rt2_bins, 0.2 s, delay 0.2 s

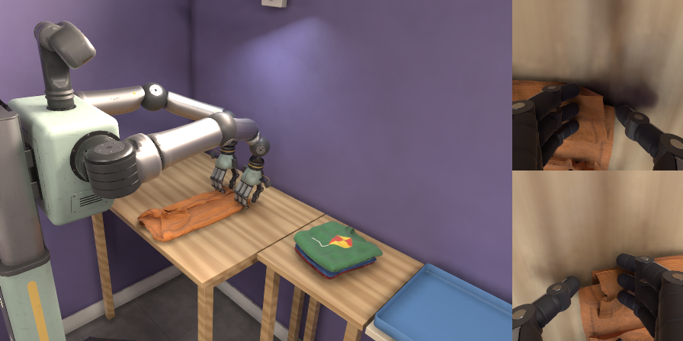R 670 -64 20, -9 8 -99, -100 -3 9, 40, tips 0 -28 144, 23 29 146, 0 29 146, -23 29 146. L 670 81 21, -9 -7 -99, 100 0 -9, 40, tips 0 30 145, 23 -28 147, 0 -28 147, -23 -28 147. Base. Camera -255 -1026 788, 64 64 -43, 73 -68 6

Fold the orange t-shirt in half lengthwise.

0 126 128 128 128 128 128 220 128 131 127 128 125 128 128 125 128 128 125 128 126 128 128 128 128 128 217 128 123 126 128 131 127 128 131 127 128 131 127 128 128 128
